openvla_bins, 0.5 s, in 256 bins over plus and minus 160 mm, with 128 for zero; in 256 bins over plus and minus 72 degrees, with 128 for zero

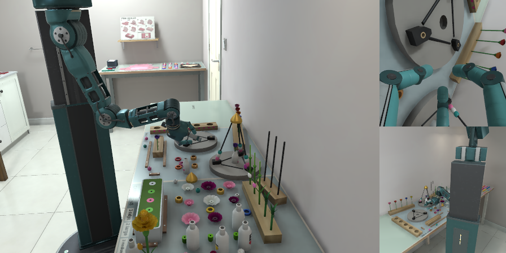R 19 52 1344, 60 32 73, 69 -67 -27, 36, tips 0 -26 152, 22 13 152, -23 13 153. Base. Camera 620, -3 -93 -36

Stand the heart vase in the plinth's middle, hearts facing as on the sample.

121 137 94 97 88 97 61 128 128 128 128 128 128 128 128 128 128 128 128
